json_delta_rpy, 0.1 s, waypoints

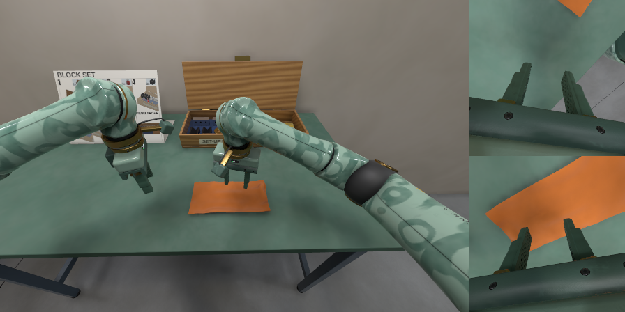R 473 -6 952, 0 1 -100, 23 97 1, 46. L 440 223 998, -1 0 -100, -94 -35 1, 43. Base. Head 0 43. Camera 164 0 1342, 73 0 -68, 0 -100 0

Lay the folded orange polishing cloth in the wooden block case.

{"right": {"position": {"x": -1.9, "y": 4.7, "z": -11.0}, "rotation": {"roll": 0.0, "pitch": -0.7, "yaw": 4.2}}, "left": {"position": {"x": -0.4, "y": 0.4, "z": -0.3}}, "base": {"forward": -0.6, "left": 0.2, "turn_left": 0.0}, "head": {"pan": 0.8, "tilt": 0.0}}
